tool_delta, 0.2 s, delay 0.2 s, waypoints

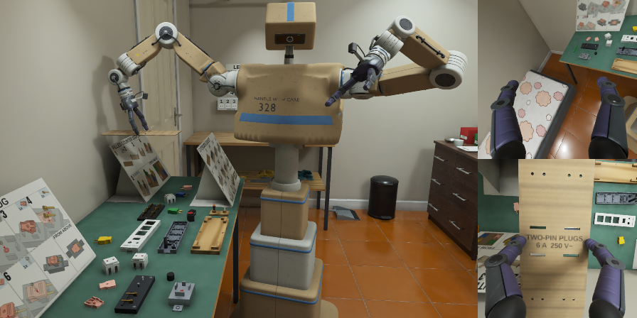R -420 246 1546, 36 93 -3, -8 -1 -100, 98, tips 0 -60 147, 0 54 147. L 292 64 991, -62 57 -54, -42 35 84, 126, tips 0 75 146, 0 -74 147. Base. Camera 587, 0 24 97, 100 0 0

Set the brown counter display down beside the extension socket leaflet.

R499502500500500502486t500512501i500482500 L500499502500500500500 B491500500
